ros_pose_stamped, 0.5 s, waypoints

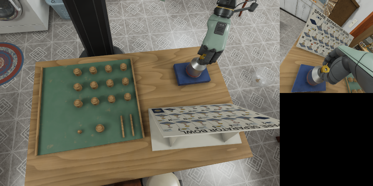R 496 545 170, 0 0 -100, 92 -38 0, 26, tips 19 33 149, 31 77 150, 8 80 150, -14 52 67. Base. Camera 821 173 707, -34 11 -94, 15 99 6
pose: {position: {x: 0.4963, y: 0.5447, z: 0.1696}, orientation: {x: -0.832, y: -0.555, z: 0.000, w: 0.002}}
gripper: {position: 0.0265}
thumb: {thumb_x: 0.0193, thumb_y: 0.0330, thumb_z: 0.1487}
index: {index_x: 0.0312, index_y: 0.0774, index_z: 0.1498}
middle: {middle_x: 0.0077, middle_y: 0.0798, middle_z: 0.1500}
ring: {ring_x: -0.0135, ring_y: 0.0520, ring_z: 0.0671}
base: {forward: 0.0000, left: 0.0000, turn_left: 0.000}

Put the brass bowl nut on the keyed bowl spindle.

pose: {position: {x: 0.4973, y: 0.5459, z: 0.1682}, orientation: {x: -0.953, y: -0.304, z: 0.001, w: 0.000}}
gripper: {position: 0.0117}
thumb: {thumb_x: 0.0217, thumb_y: 0.0476, thumb_z: 0.1454}
index: {index_x: 0.0303, index_y: 0.0724, index_z: 0.1486}
middle: {middle_x: 0.0082, middle_y: 0.0709, middle_z: 0.1470}
ring: {ring_x: -0.0135, ring_y: 0.0521, ring_z: 0.0671}
